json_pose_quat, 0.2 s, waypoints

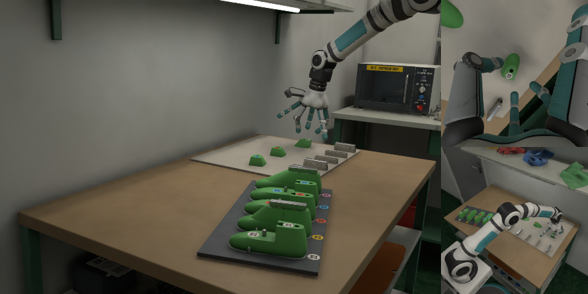R 740 -227 76, 18 -3 -98, -31 -95 -3, 66, tips 0 -44 146, 112 -36 130, 23 32 146, -23 32 146, -111 -36 130. Base. Camera 135 1314 385, 52 -82 -23, -84 -54 3
{"arm": {"position": [0.740, -0.227, 0.076], "rotation": [0.001, 0.983, -0.159, 0.094], "gripper": 0.066, "thumb": [0.000, -0.044, 0.146], "index": [0.112, -0.036, 0.130], "middle": [0.023, 0.032, 0.146], "ring": [-0.023, 0.032, 0.146], "little": [-0.111, -0.036, 0.130]}, "base": [0.000, 0.000, 0.000]}

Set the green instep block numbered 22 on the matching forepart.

{"arm": {"position": [0.740, -0.227, 0.071], "rotation": [0.004, 0.994, -0.085, 0.073], "gripper": 0.058, "thumb": [0.000, -0.037, 0.145], "index": [0.110, -0.035, 0.132], "middle": [0.020, 0.028, 0.145], "ring": [-0.020, 0.028, 0.145], "little": [-0.108, -0.035, 0.133]}}
